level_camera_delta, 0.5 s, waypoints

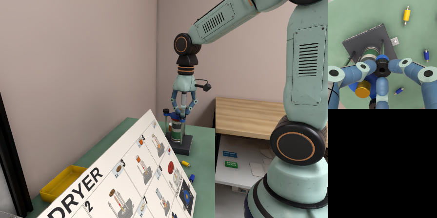R 81 265 689, -1 100 1, -92 0 -39, 20, tips 0 -18 147, 16 9 147, -16 9 147. Base. Camera 448, 1 35 94, 100 -3 0

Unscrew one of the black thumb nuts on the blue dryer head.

R500500500499494499512t500493500i506503499m493505500 B500500500
